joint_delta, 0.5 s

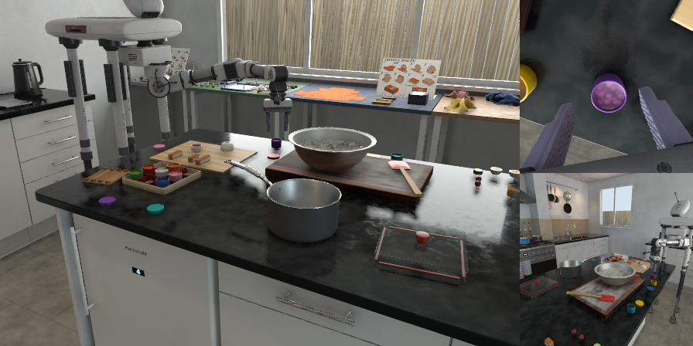R joints -33 102 93 68 77 92 17, 868 -13 87, 0 -1 -100, -79 -62 1, 62. Torso joints 654. Base. Camera 1641 -1589 557, -45 82 -36, 88 48 0

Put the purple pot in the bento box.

R482488506527509484499500 B500500500
